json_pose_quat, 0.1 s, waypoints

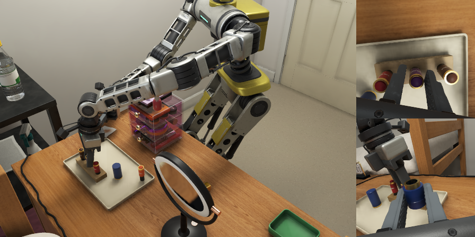R 601 196 91, 52 86 0, 86 -52 0, 25. L 631 321 51, 19 2 -98, 12 -99 0, 29. Base. Camera 576 1144 794, -23 -76 -60, -95 30 -1
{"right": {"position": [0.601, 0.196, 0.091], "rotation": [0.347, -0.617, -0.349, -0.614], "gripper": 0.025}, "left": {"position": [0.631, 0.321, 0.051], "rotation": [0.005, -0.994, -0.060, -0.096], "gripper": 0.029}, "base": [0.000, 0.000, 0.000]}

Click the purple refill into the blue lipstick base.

{"right": {"position": [0.600, 0.196, 0.091], "rotation": [0.348, -0.616, -0.350, -0.613], "gripper": 0.000}, "left": {"position": [0.631, 0.320, 0.048], "rotation": [0.004, -0.993, -0.064, -0.096]}}
